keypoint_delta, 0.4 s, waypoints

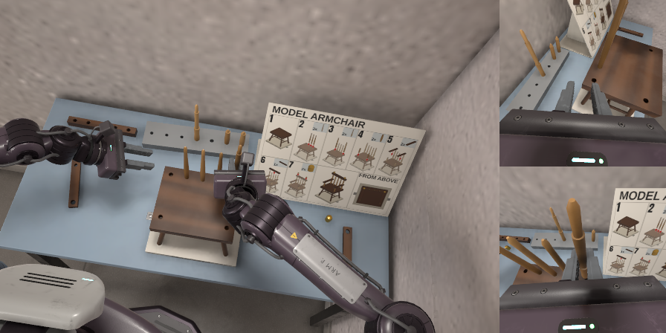R 64 914 454, -3 59 80, 100 0 4, 11. L -152 971 483, 80 58 17, 21 0 -98, 27. Base. Camera 1191, 9 89 44, 99 -10 0

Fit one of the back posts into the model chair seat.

R502510498512499500489499499 L500500500 B500500500
